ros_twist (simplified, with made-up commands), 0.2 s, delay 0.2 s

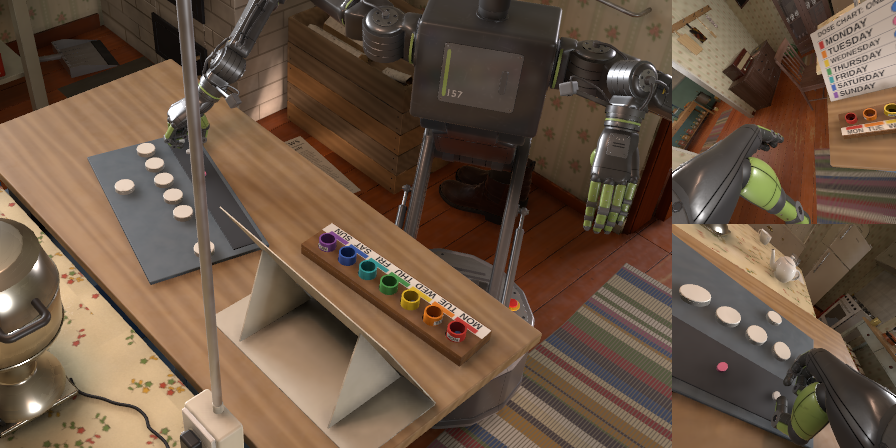R 196 -641 26, 2 -4 -100, 61 -79 4, 7, tips 17 31 107, 18 63 108, 6 43 74, -10 40 65, -21 39 59. L 436 246 285, 0 0 -100, -100 0 0, 96, tips 15 12 123, 21 -106 124, 4 -106 125, -13 -107 122, -28 -104 102. Base. Camera 1689 77 1262, -72 -17 -67, -26 96 4

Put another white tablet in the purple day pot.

right_twist: {linear: {x: -0.002, y: 0.004, z: -0.020}, angular: {x: 0.00, y: 0.00, z: 0.00}}
right_gripper: {position: 0.006}
right_thumb: {thumb_x: 0.000, thumb_y: 0.000, thumb_z: 0.000}
right_index: {index_x: 0.000, index_y: 0.000, index_z: 0.000}
right_middle: {middle_x: 0.000, middle_y: 0.000, middle_z: 0.000}
right_ring: {ring_x: 0.000, ring_y: 0.000, ring_z: 0.000}
right_little: {little_x: 0.000, little_y: 0.000, little_z: 0.000}
left_twist: {linear: {x: -0.001, y: 0.003, z: 0.000}, angular: {x: 0.00, y: 0.00, z: 0.00}}
left_gripper: {position: 0.096}
left_thumb: {thumb_x: 0.000, thumb_y: 0.000, thumb_z: 0.000}
left_index: {index_x: 0.000, index_y: 0.000, index_z: 0.000}
left_middle: {middle_x: 0.000, middle_y: 0.000, middle_z: 0.000}
left_ring: {ring_x: 0.000, ring_y: 0.000, ring_z: 0.000}
left_little: {little_x: 0.000, little_y: 0.000, little_z: 0.000}
cmd_vel: {linear: {x: 0.000, y: 0.000}, angular: {z: 0.00}}
